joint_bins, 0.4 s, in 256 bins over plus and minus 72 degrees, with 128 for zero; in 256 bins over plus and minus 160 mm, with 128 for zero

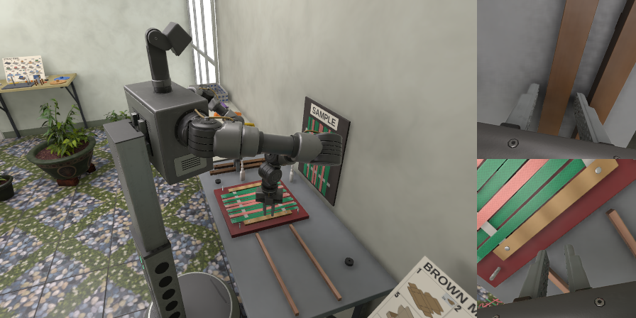R joints 81 34 -123 126 -62 -27 -49, 346 -245 93, 0 0 -100, 72 -69 0, 21. L joints 75 26 -118 83 -54 -9 128, 506 244 17, 0 0 -100, 33 94 0, 46. Torso joints 930. Base. Camera -263 -936 908, 48 72 -51, 82 -57 -3

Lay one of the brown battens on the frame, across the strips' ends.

128 128 128 128 128 128 128 50 128 128 128 128 128 128 128 41 128 128 128 128
